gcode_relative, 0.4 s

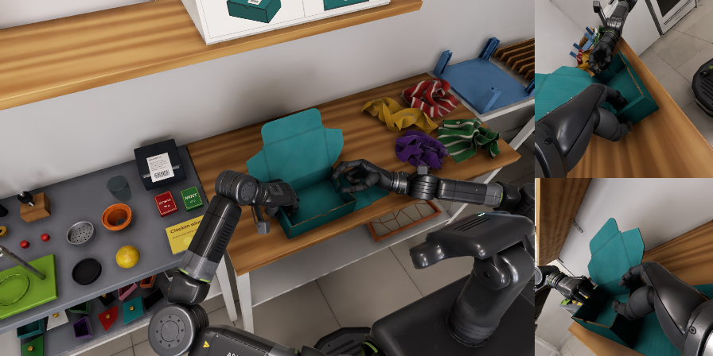R 506 -43 66, -2 98 -17, 99 5 16, 33, tips 19 26 124, 23 72 125, 8 75 126, -10 40 65, -21 39 59. L 500 145 38, 6 -7 -100, -1 100 -7, 19, tips 15 -32 123, 24 -66 125, 6 -66 124, -10 -42 57, -22 -41 52. Base. Camera 96 376 833, 54 -25 -81, -40 -92 1

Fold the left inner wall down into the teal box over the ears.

T1 G91 G1 X0.1 Y2.6 Z16.2 A0.0 B0.0 C0.0 S42.6
T1 M100 (thumb) -0.2 -4.6 -0.4
T1 M100 (index) 0.0 2.5 0.0
T1 M100 (little) -0.4 0.0 1.0
T2 G91 G1 X0.0 Y0.4 Z-0.7 A0.3 B0.0 C0.0 S1.3
T2 M100 (thumb) 2.1 -19.6 -6.2
T2 M100 (index) -2.0 10.3 -2.9
T2 M100 (middle) 0.3 9.6 -2.9
T2 M100 (ring) 0.0 0.1 1.1
T2 M100 (little) -0.4 0.0 1.1
